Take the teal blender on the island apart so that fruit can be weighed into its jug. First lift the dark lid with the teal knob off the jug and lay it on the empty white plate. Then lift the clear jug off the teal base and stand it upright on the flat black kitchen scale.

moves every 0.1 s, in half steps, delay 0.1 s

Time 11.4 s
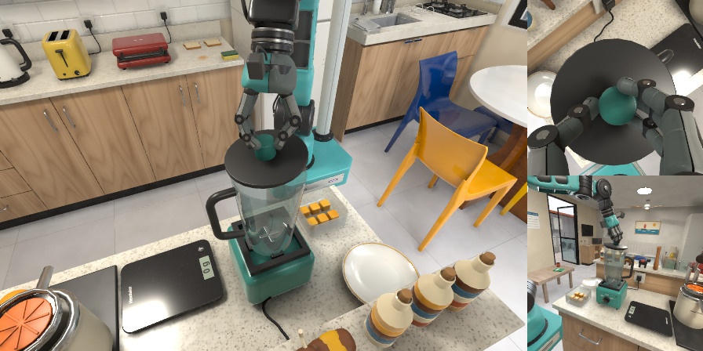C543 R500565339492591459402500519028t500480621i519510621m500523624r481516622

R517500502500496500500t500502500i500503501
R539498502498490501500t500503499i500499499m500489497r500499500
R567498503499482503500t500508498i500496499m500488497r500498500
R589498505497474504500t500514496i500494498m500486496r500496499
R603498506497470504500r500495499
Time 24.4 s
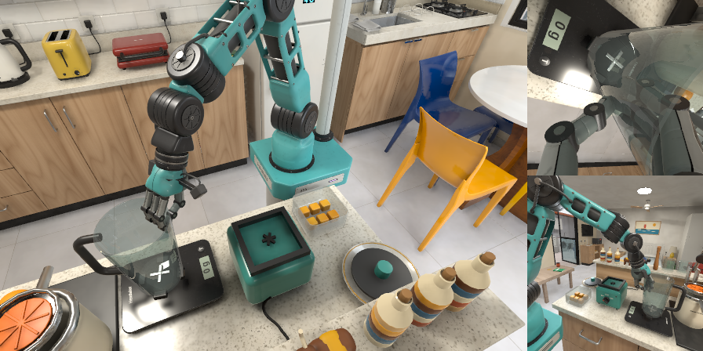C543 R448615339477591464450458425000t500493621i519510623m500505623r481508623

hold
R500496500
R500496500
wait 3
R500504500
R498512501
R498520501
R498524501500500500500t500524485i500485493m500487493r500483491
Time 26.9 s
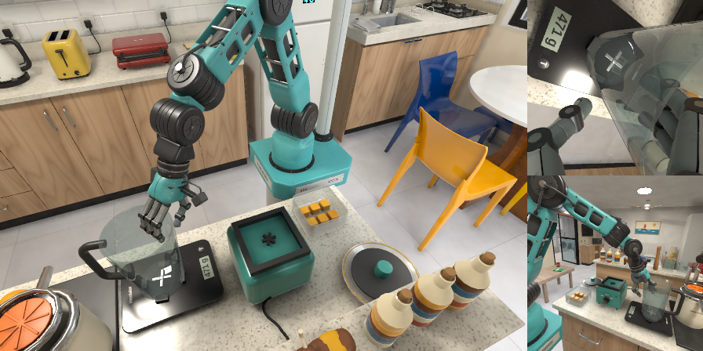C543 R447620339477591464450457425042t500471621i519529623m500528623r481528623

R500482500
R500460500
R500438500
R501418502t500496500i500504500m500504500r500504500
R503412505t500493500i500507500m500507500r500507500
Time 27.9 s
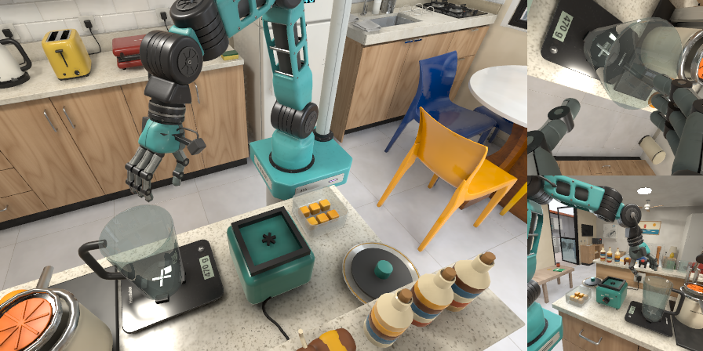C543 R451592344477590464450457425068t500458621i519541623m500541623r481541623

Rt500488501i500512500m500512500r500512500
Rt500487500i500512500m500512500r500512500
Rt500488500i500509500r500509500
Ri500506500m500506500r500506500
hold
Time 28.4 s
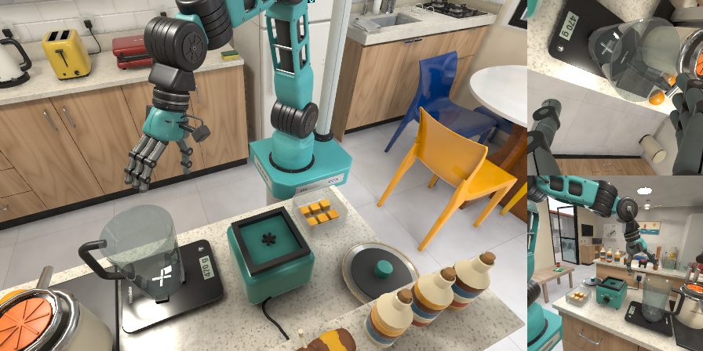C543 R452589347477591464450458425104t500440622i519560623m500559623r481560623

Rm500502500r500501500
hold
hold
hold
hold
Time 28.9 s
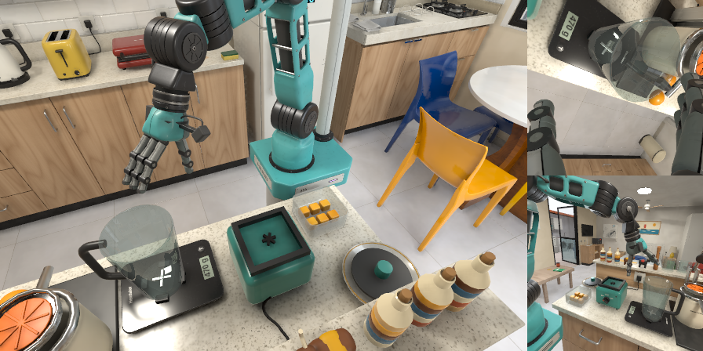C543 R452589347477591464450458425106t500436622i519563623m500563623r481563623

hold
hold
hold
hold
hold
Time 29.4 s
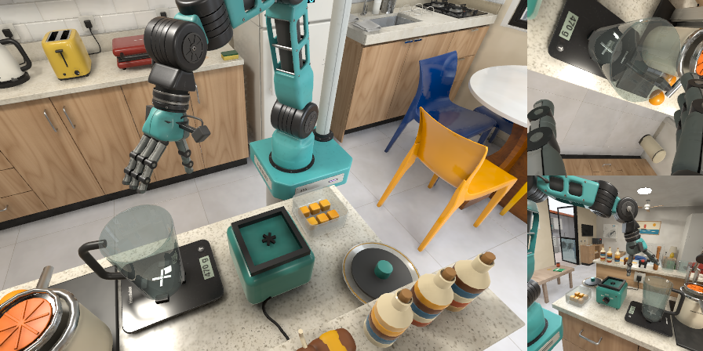C543 R452589347477591464450458425106t500435622i519563623m500563623r481563623

done
